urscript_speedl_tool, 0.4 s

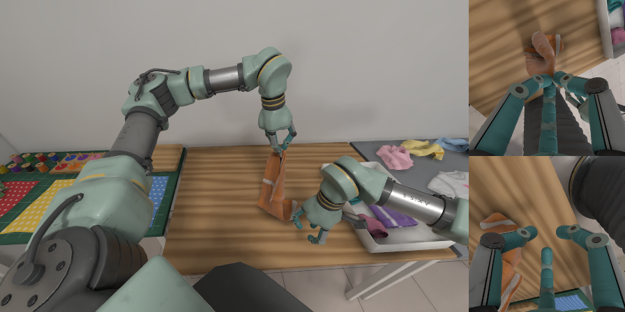R 224 509 271, -5 100 5, -84 -1 -54, 31, tips 0 -24 146, 20 12 147, -20 12 147. L 137 334 449, 23 97 5, 96 -24 13, 4, tips 0 19 147, 4 2 148, -6 1 148. Base. Head 37 39. Camera 1438, 0 63 77, 100 0 0

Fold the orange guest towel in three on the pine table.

speedl(in_tool([0.000, 0.000, 0.000, 0.00, 0.00, 0.00]), a=5) # right
rq_move(200) # right
set_thumb([0.000, 0.000, 0.000]) # right
set_index([0.000, 0.000, 0.000]) # right
set_middle([0.000, 0.000, 0.000]) # right
speedl(in_tool([0.022, -0.076, 0.059, -0.02, -0.06, -0.02]), a=5) # left
rq_move(221) # left
set_thumb([0.000, 0.000, 0.000]) # left
set_index([0.000, 0.000, 0.000]) # left
set_middle([0.000, 0.000, 0.000]) # left
set_base([0.000, 0.000, 0.000])
set_head([0.00, 0.00])
